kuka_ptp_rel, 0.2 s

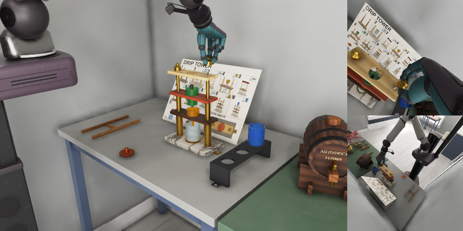R joints 62 45 47 101 -19 18 -30, 561 -171 333, 0 0 -100, 97 22 0, 18, tips 14 28 124, 23 62 125, 6 62 125, -10 43 56, -22 42 51. Torso joints 860. Base. Camera -166 -886 526, 58 73 -36, 77 -64 -4

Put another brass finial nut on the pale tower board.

PTP_REL {A1 -0.58, A2 1.16, A3 -1.06, A4 0.33, A5 -0.52, A6 -1.52, A7 -0.15}
GRIP(3.8)
